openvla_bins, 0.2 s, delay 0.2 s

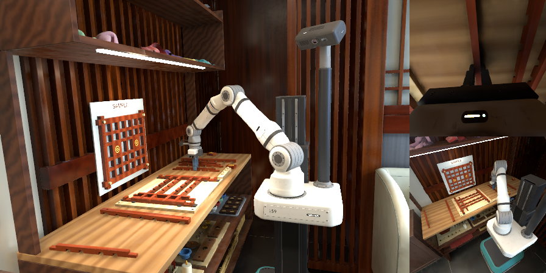R -54 186 1753, 4 99 16, 32 -16 93, 13. Base. Camera 455, -5 -99 -15

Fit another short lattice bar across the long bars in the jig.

125 103 117 128 128 128 0 128 128 128
